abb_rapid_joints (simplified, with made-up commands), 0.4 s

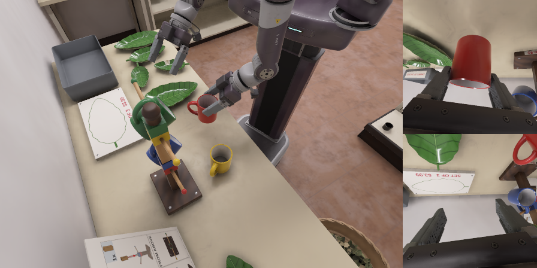R joints 7 -10 80 96 -9 -31 3, 451 -219 231, 71 0 -70, 1 100 0, 94. L joints -23 44 37 104 -27 -48 -4, 424 -46 140, 44 -55 -71, 79 61 1, 71. Torso joints 861. Base. Camera 813 278 694, -41 -39 -82, -65 76 -2
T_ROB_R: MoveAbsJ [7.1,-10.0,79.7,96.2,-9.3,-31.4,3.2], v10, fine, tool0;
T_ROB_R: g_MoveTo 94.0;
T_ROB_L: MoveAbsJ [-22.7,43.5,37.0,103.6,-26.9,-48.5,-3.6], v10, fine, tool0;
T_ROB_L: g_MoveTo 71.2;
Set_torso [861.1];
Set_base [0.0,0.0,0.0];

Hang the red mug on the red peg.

T_ROB_R: MoveAbsJ [7.1,-10.0,79.7,96.3,-9.1,-31.4,3.1], v10, fine, tool0;
T_ROB_L: MoveAbsJ [-3.9,35.3,35.6,111.1,-44.9,-49.2,-3.6], v300, fine, tool0;
T_ROB_L: g_MoveTo 61.1;
Set_base [-0.1,0.0,0.0];
